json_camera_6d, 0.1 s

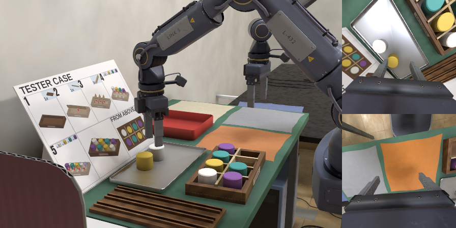R 280 -48 1353, 2 96 28, -50 25 -83, 110. L -46 64 1113, 3 96 28, 40 25 -88, 61. Base. Camera 472, -2 -96 -28
{"right": {"position": [0.280, -0.048, 1.353], "rotation": [0.865, 0.126, -0.485, -0.501, 0.255, -0.827], "gripper": 0.110}, "left": {"position": [-0.046, 0.064, 1.113], "rotation": [0.917, -0.136, 0.374, 0.397, 0.250, -0.883], "gripper": 0.061}, "base": [0.000, 0.000, 0.000]}

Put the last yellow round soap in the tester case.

{"right": {"position": [0.281, -0.047, 1.353], "rotation": [0.865, 0.127, -0.485, -0.501, 0.255, -0.827], "gripper": 0.110}, "left": {"position": [-0.069, 0.070, 1.124], "rotation": [0.917, -0.132, 0.376, 0.398, 0.253, -0.882], "gripper": 0.061}, "base": [0.000, 0.000, 0.000]}
